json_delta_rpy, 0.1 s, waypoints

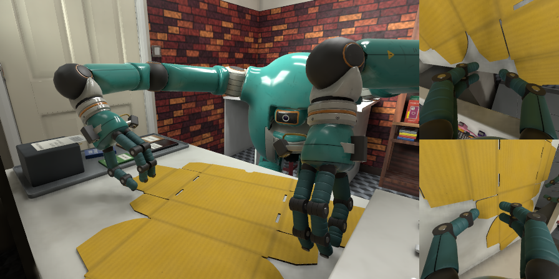R 671 -269 45, 5 61 -79, 7 79 61, 35, tips 0 -26 146, 12 25 146, -12 25 146. L 720 67 39, 40 4 -92, -80 51 -32, 35, tips 0 26 145, 12 -26 146, -12 -26 146. Base. Camera 1006 20 252, -89 -35 -30, -37 93 -2

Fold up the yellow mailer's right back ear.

{"right": {"position": {"x": -0.1, "y": 0.0, "z": -5.9}, "grip": 0.27, "thumb": {"thumb_x": 0.0, "thumb_y": -0.3, "thumb_z": 0.1}, "index": {"index_x": 0.0, "index_y": -0.3, "index_z": 0.1}, "middle": {"middle_x": 0.0, "middle_y": -0.3, "middle_z": 0.1}}, "left": {"position": {"x": 0.8, "y": -1.5, "z": 2.1}, "rotation": {"roll": -0.6, "pitch": -0.4, "yaw": 0.3}, "grip": 0.27, "thumb": {"thumb_x": 0.0, "thumb_y": 0.2, "thumb_z": 0.5}, "index": {"index_x": 0.0, "index_y": 0.4, "index_z": 0.7}, "middle": {"middle_x": 0.0, "middle_y": 0.4, "middle_z": 0.7}}}
